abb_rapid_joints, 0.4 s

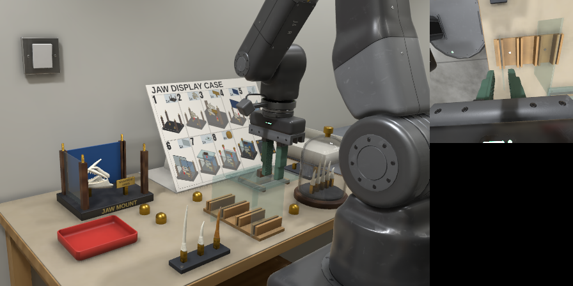R joints 8 25 118 0 37 -97, 363 -107 141, 0 0 -100, 100 -1 0, 23. Torso joints 494. Base. Camera -178 545 436, 72 -64 -27, -66 -75 4
MoveAbsJ [7.7,25.4,118.0,0.0,36.6,-97.3], vmax, fine, tool0;
g_MoveTo 22.9;
Set_torso [493.8];
Set_base [0.0,0.0,0.0];

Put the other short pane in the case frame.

MoveAbsJ [7.8,31.2,119.2,0.1,29.6,-97.5], vmax, fine, tool0;
g_MoveTo 0.0;
